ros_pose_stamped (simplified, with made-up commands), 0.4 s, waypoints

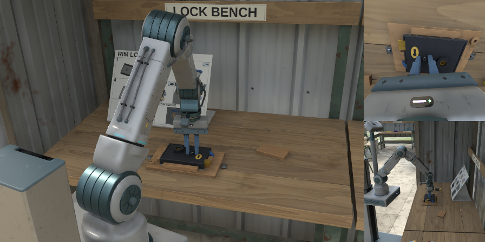R 556 69 50, -1 0 -100, -37 93 0, 19. Base. Camera -497 -519 754, 77 46 -44, 49 -87 -5
pose: {position: {x: 0.5564, y: 0.0693, z: 0.0498}, orientation: {x: 0.190, y: -0.982, z: 0.001, w: 0.003}}
gripper: {position: 0.0191}
base: {forward: 0.0000, left: 0.0000, turn_left: 0.000}

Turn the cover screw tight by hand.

pose: {position: {x: 0.5562, y: 0.0695, z: 0.0498}, orientation: {x: 0.597, y: -0.802, z: 0.001, w: 0.005}}
